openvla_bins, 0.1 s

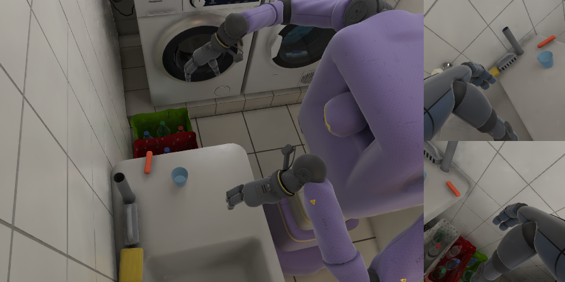R -30 -223 1063, -6 49 87, -98 16 -15, 83, tips 17 -11 104, 26 92 107, 7 92 107. L 96 149 813, -6 49 87, 98 -16 15, 83, tips 17 11 104, 26 -92 107, 7 -92 107. Camera 1020, 6 -49 -87

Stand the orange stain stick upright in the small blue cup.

128 132 134 128 128 128 255 128 128 128 128 128 128 128 128 128 128 131 134 128 128 128 255 128 128 128 128 128 128 128 128 128
